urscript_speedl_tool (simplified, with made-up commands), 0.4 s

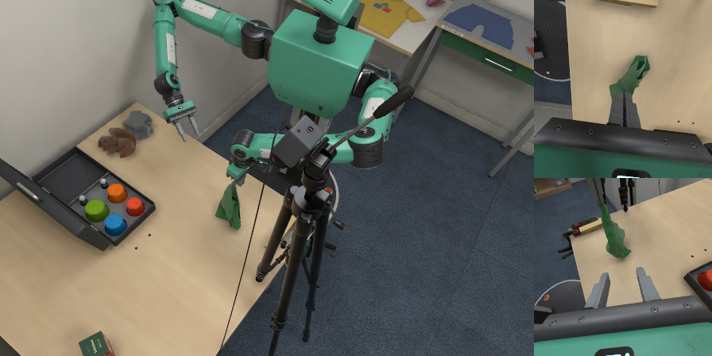R -160 1181 1017, 47 58 -67, -80 -4 -60, 43. L 33 1197 832, 0 100 1, -59 0 -81, 2. Base. Camera 1418, 9 81 58, 99 -11 0

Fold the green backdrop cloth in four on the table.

right: speedl(in_tool([0.038, -0.007, 0.024, -0.12, 0.24, 0.11]), a=5)
right: rq_move(155)
left: speedl(in_tool([0.006, -0.005, -0.147, 0.00, 0.00, 0.06]), a=5)
left: rq_move(255)
set_base([0.000, 0.000, 0.000])
